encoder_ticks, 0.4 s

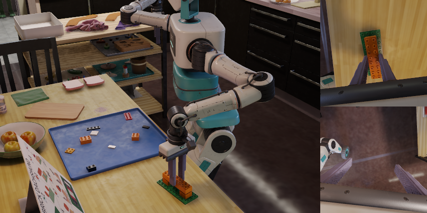R joints 96 18 77 108 -99 -99 -128, 170 -603 977, 0 0 -100, 0 -100 0, 128. L joints 92 121 -107 116 82 -76 -60, 194 556 809, 0 0 -100, 83 56 0, 30. Torso joints 328. Base. Camera 336 1656 1682, -7 -88 -46, -100 9 -2
3141,2256,2923,3279,921,925,594,128,3091,3429,825,3369,2982,1185,1363,30,328,0,0,2048

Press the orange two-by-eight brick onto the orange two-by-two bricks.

3142,2251,2919,3282,918,923,595,128,3102,3420,787,3353,2970,1210,1361,0,327,0,0,2048
